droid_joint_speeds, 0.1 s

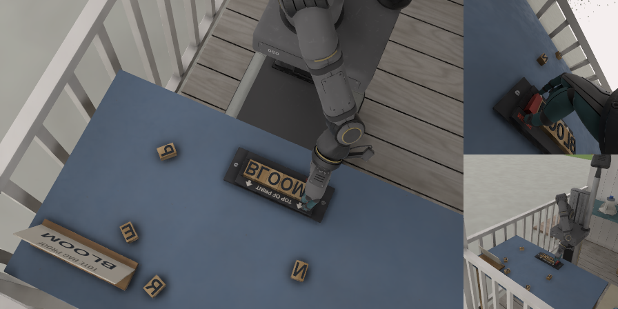R joints 1 38 35 124 69 -41 -59, 442 164 34, 1 -11 -99, 100 1 1, 33, tips 13 8 104, 13 70 106, 6 36 59. Torso joints 566. Base. Camera 804 146 1301, -28 -14 -95, -42 91 -1

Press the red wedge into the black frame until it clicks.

[0.44, -0.14, 0.11, 0.24, -0.75, 0.48, 0.77, 0.59, 0.000, 0.000, 0.000, 0.000, 0.000, 0.000, 0.000, 0.000, 0.000, 0.000, 0.000, 0.000, 0.00]
